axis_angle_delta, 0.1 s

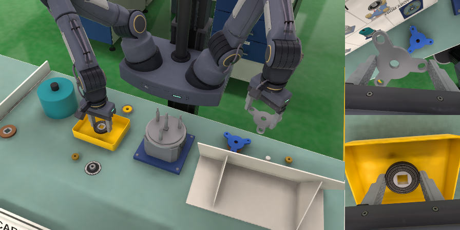R 463 -128 36, 0 0 -100, 1 -100 0, 55. L 372 387 228, 0 0 -100, -50 -86 0, 86. Base. Camera 1066 334 916, -64 -21 -74, -36 93 4

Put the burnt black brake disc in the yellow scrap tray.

right position: 0.0 0.0 -1.7; rotation: 0.27 -0.96 -0.02 0.2; gripper: 4.5
left position: 0.0 0.0 0.1; rotation: 0.97 -0.24 0.06 0.1; gripper: 7.6
base: 0.0 0.0 0.0
